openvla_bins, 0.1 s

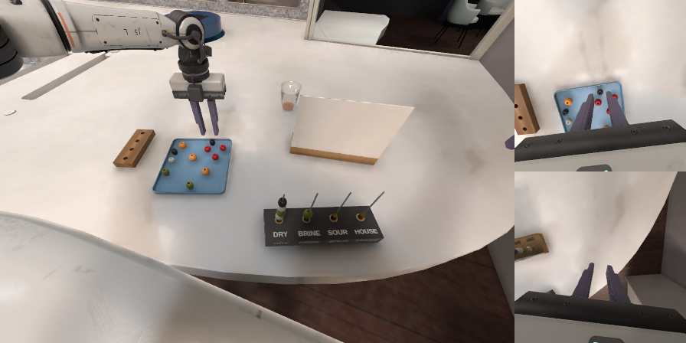R 552 -53 387, 0 63 77, 83 43 -35, 30. L -149 -129 595, 0 64 77, 100 2 -1, 30. Base. Head 20 51. Camera 443, 0 -63 -77

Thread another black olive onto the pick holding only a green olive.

128 128 128 128 128 128 60 128 133 134 128 126 126 60 128 128 128 128 128
